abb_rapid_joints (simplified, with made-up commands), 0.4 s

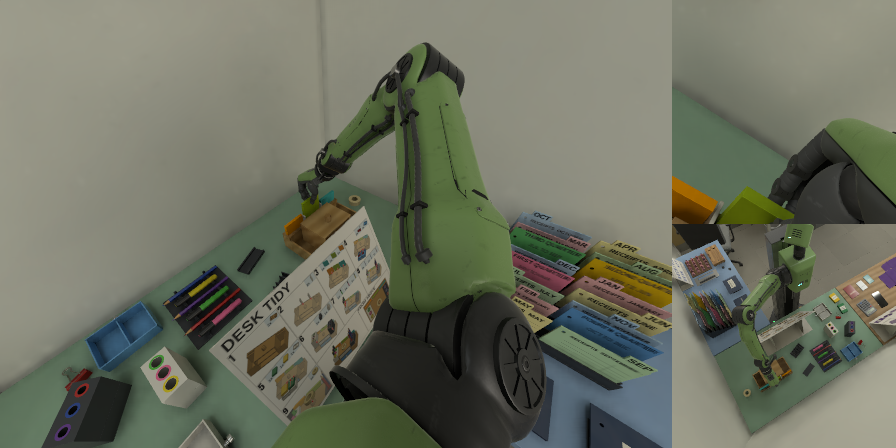R joints -51 130 87 3 130, 566 -452 144, 3 0 -100, 100 -1 3, 5, tips 15 36 125, 24 56 126, 6 57 125, -10 43 55. Torso joints 663. Base. Head -49 46. Camera 103 -61 640, 46 -52 -72, -75 -66 0
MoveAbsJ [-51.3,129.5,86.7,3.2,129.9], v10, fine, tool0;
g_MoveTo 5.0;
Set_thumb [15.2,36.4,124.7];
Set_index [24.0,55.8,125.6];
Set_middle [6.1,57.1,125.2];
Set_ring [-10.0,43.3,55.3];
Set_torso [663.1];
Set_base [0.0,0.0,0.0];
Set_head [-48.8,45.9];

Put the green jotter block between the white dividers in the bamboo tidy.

MoveAbsJ [-51.2,129.4,86.9,3.1,129.8], v30, fine, tool0;
g_MoveTo 0.0;
Set_thumb [19.2,51.5,119.7];
Set_index [21.1,44.8,120.8];
Set_middle [5.6,50.2,122.2];
Set_ring [-9.9,43.4,55.2];
Set_torso [654.2];
